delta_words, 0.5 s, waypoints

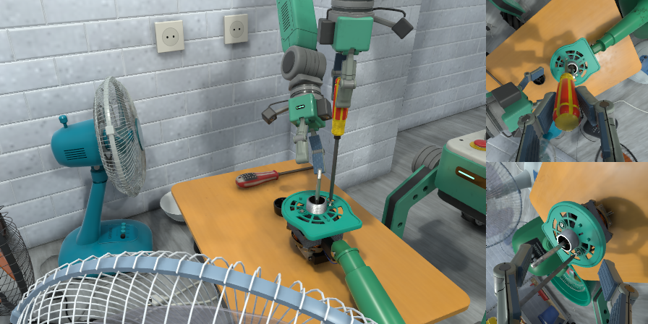R 132 379 710, 3 71 -70, 50 60 63, 80. L 164 227 667, -1 100 -1, 0 -1 -100, 24. Base. Camera 788, 0 46 89, 100 0 0

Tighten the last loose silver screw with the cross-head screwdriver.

R right 0 tipaway 0 L up 3 near 2 ccw 62 close 24 B500500500
